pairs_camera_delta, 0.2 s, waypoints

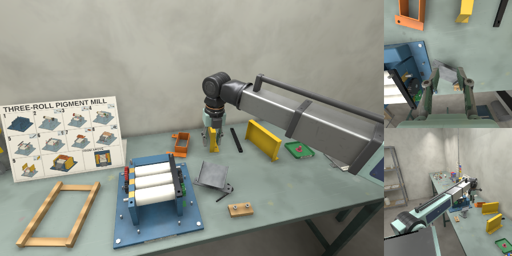R 75 50 765, -1 82 58, 99 -8 14, 40. Base. Camera 648, 1 -81 -58

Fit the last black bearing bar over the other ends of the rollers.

position x=+46 y=-22 z=+51 rotation rx=+0.3 ry=+1.4 rz=+0.6 grip=+1 | base forward=+0 left=+0 turn_left=+0.0
